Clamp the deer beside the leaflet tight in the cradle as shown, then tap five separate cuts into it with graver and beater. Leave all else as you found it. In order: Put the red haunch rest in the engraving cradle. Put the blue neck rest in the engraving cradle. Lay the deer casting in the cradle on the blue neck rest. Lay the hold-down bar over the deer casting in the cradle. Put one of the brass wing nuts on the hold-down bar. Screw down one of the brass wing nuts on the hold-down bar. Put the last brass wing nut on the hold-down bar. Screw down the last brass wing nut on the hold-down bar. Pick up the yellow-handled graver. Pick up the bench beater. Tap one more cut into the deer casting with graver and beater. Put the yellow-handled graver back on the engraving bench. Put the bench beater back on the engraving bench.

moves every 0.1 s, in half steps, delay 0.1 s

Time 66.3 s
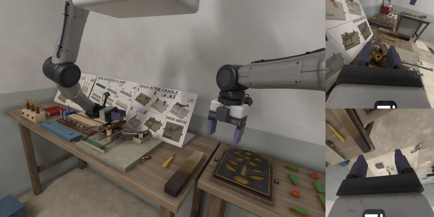C518 R551558368500600500572500431070e580488296 L453580463595500470470501405040e404522420

L502500500498500500512
hold
hold
hold
hold
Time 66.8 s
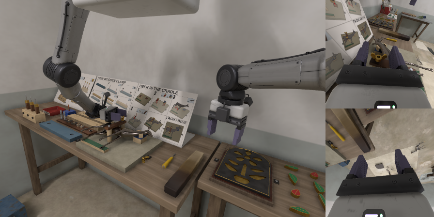C518 R551558368500600500572500431070e580488296 L454580463595500470470500405052e404522420

hold
L494492501
L483476504
L477468506504502504470
L481472504505508511500
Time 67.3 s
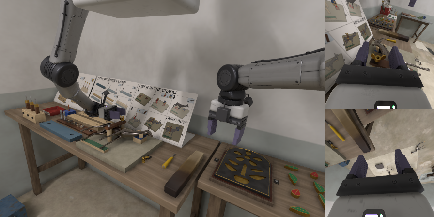C518 R551558368500600500572500431070e580488296 L451576463595501470470500405052e401520418

L490480497510516523500
L497482492516526536500
L497486488522534543500
L497490490526538543500
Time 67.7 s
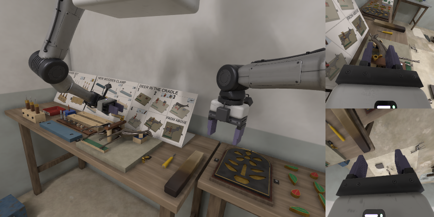C518 R551558368500600500572500431070e580488296 L450573462585526455453501412026e392516416

L499492490528540541500e466480516
L499494490530540539500
L499496492534542536500
L496498496537542532500
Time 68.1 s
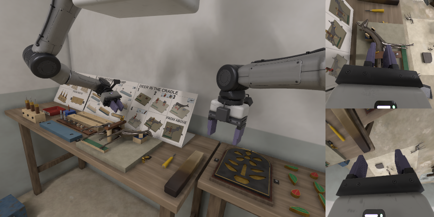C518 R551558368500600500572500431070e580488296 L449572460558559444429502430022e385512421

L496498498539544530500
L498498496539546526500
L498498498542548523500
L498498500542550521500
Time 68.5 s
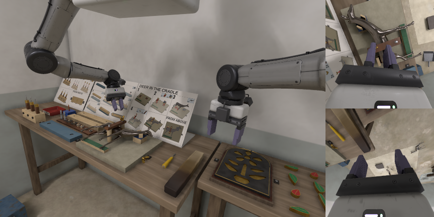C518 R551558368500600500572500431070e580488296 L449571459526583451409503458022e381509427

L500498500544552517500
L502500502545552513500
L504502500546554507500
L506502501544558503500
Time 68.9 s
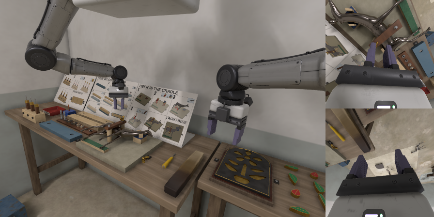C518 R551558368500600500572500431070e580488296 L449571459503597476400502496022e379507432

L508502501538554500500
L508504501528542497500
L506504499519528496500
L502502498510514497500
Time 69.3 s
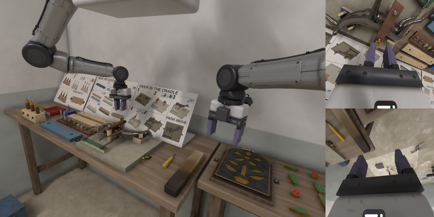C518 R551558368500600500572500431070e580488296 L451572459500600498404500527022e376504433

L502502500504506500500
hold
L500500500500500500500
hold
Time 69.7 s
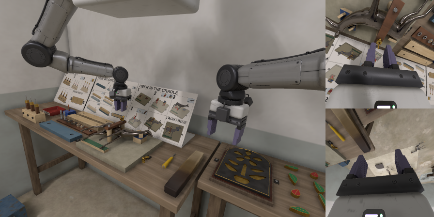C518 R551558368500600500572500431070e580488296 L451572459500600500405500530022e376504433

hold
hold
L503516508
L504532517
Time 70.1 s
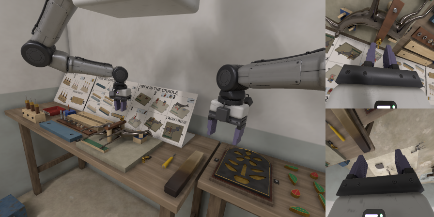C518 R551558368500600500572500431070e580488296 L451573460500600500405500530022e377505433

L506542517500502500500
L504546515
L501542508
L500534504
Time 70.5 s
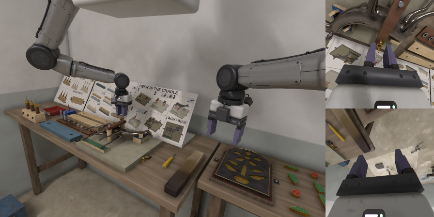C518 R551558368500600500572500431070e580488296 L452582463500600500405500531022e381508434

L500520500
hold
hold
L500498500500500500478
hold
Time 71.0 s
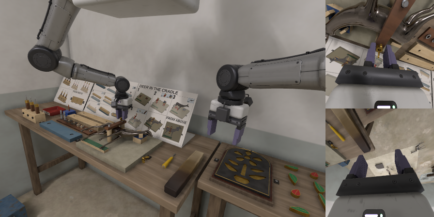C518 R551558368500600500572500431070e580488296 L452585463500600500405500531022e382508433

hold
hold
hold
hold
hold
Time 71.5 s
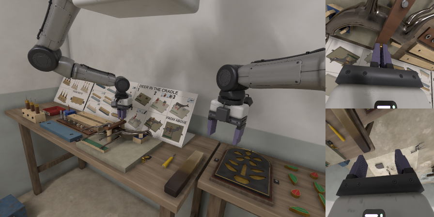C518 R551558368500600500572500431070e580488296 L452585463500600500405500531003e382508433

hold
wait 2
L500500500500536500500
L500500500500574500500
L500500500500592500500
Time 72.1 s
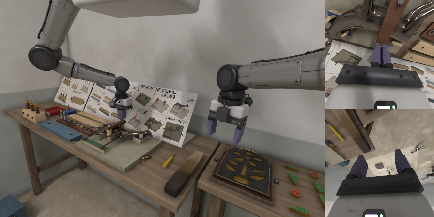C518 R551558368500600500572500431070e580488296 L452585463500600500416500554003e381507438

L500500500500592500500
L500500500500592500500
L500500500500592500500
L500500500500592500500
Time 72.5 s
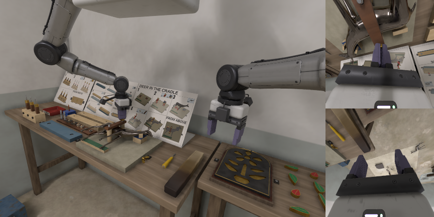C518 R551558368500600500572500431070e580488296 L452585463500600500467500594003e380502450

L500500500500592500500
L500500498500592500500
L500500498500586500500
L500500498500556500500
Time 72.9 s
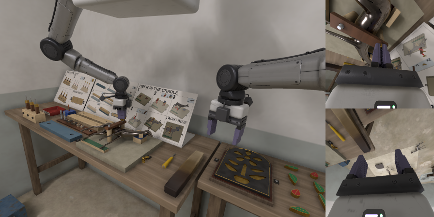C518 R551558368500600500572500431070e580488296 L452585463500600500532500595003e381498459

hold
hold
hold
L500500498498500500513
hold
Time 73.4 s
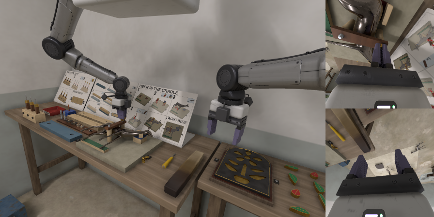C518 R551558368500600500572500431070e580488296 L452585463500600500541500591005e381497460

L500500498500498500500
hold
hold
hold
L500490500
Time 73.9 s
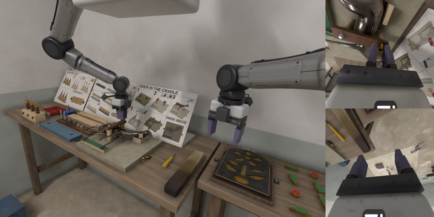C518 R551558368500600500572500431070e580488296 L452585463500600500540500592016e381498460

L500474500
L503468508
L508478523
L515494532
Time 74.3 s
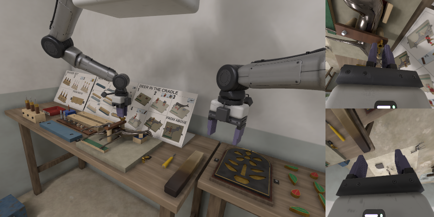C518 R551558368500600500572500431070e580488296 L452580464500600500540500592016e380496462

L516504534
L511514525
L504526515
L513528495
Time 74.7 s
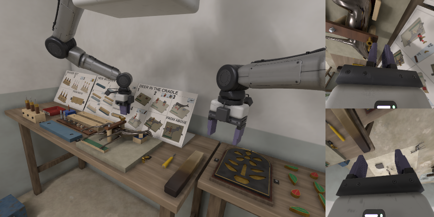C518 R551558368500600500572500431070e580488296 L455581470500600500540500592016e383497463

L537516476
L539504458
L514498445
L483500438
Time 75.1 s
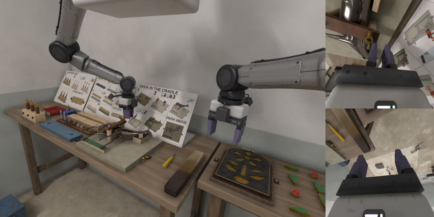C518 R551558368500600500572500431070e580488296 L460584464500600500540500592016e387502460

L464500438
L450502458
L440500496
L433500523
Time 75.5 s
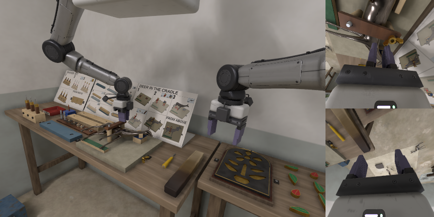C518 R551558368500600500572500431070e580488296 L453584455500600500540500591017e380498457

L434500537
L460500552
L497500562
L525500563
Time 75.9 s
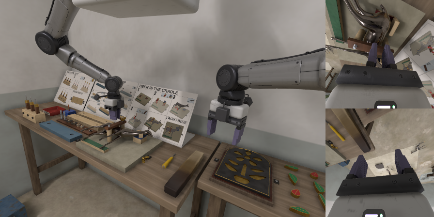C518 R551558368500600500572500431070e580488296 L443585464500600500541500591016e376492461

L542500557
L555500528
L563500495
L563500473
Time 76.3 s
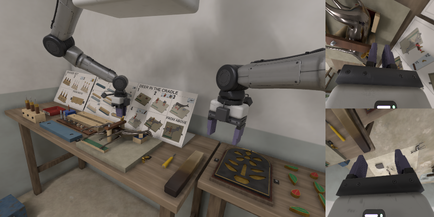C518 R551558368500600500572500431070e580488296 L451585471499600500540500591017e383497463

L555500456
L528500443
L495500435
L470502440
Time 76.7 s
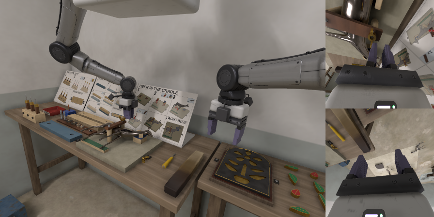C518 R551558368500600500572500431070e580488296 L460584463500600501540499592016e386502459

L450502456
L439500487
L432500511
L437502529
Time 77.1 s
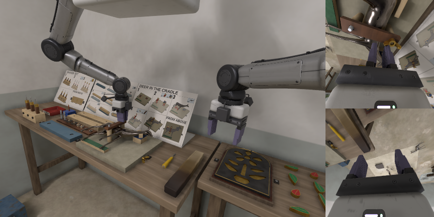C518 R552558368500600500572500430070e580488296 L450585456501600500541499591016e379497458

L449500547
L481500546
L497500528
hold
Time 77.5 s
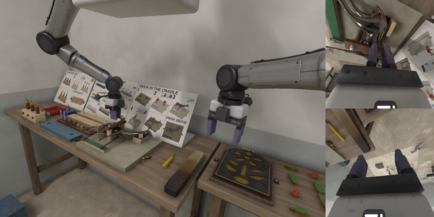C518 R551558368500600500572500431070e580488296 L443585463500600500540500591016e376492461

hold
hold
L513500528
L527500549
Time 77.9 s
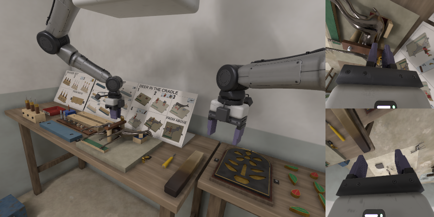C518 R551558368500600500572500431070e580488296 L443585465500600500540500591016e376492462

L547498547
L559500516
L568500487
L567500473
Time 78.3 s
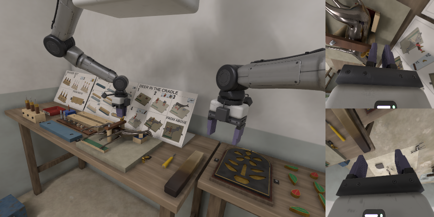C518 R550558368500600500572500431070e580488296 L452585471499600500540500592016e384498463

L549500455
L515502439
L485502432
L473502433
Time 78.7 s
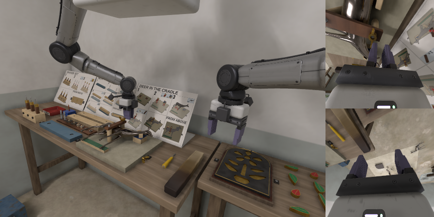C518 R551558368500600500572500431070e580488296 L459585462500600501540499591016e386502459

L452500461
L438500499
L431500523
L432500533
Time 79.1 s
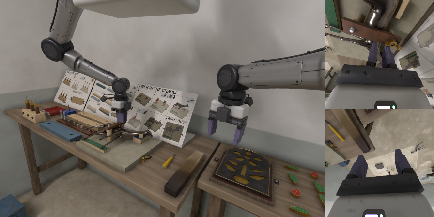C518 R551558368500600500572500431070e580488296 L450585456500600500540500591016e378496458

L460500550
L497500562
L525500565
L538500560
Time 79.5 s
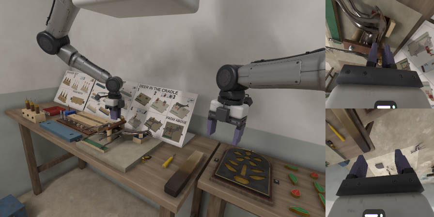C518 R551558368500600500572500431070e580488296 L444585466500600500540500591016e378493463

L553500528
L563500493
L565500471
L561500460
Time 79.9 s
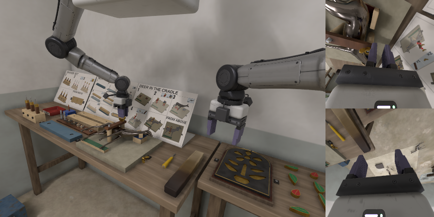C518 R550558368500600500572500431070e580488296 L455585470500600500540500592016e385499463

L526500444
L491500437
L466502438
L453502449
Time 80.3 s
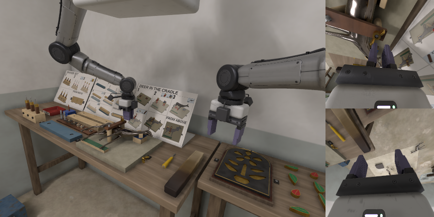C518 R551558368500600500572500431070e580488296 L459585459500600500540500592016e385502459

L444500482
L436500513
L436500535
L445498544
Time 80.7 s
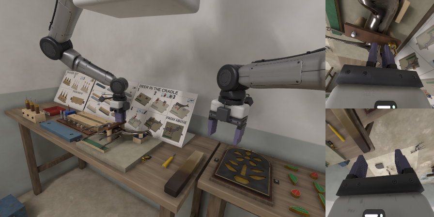C518 R551558368500600500572500431070e580488296 L446585458500600500540500591016e377495459

L472486533
L495474513
L518476504
L536486504
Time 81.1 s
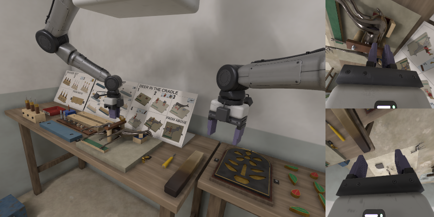C518 R551558368500600500572500431070e580488296 L443581462500600500540500592016e375491462

L548500505
L546510505
L526522503
L510528501
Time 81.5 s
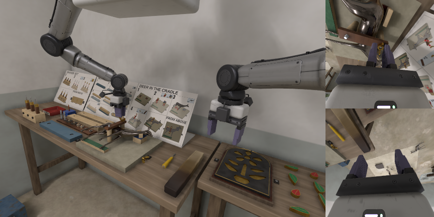C518 R551558368500600500572500431070e580488296 L451582463500600500540500592016e381496461

L500520500
hold
hold
L498500500500500500484
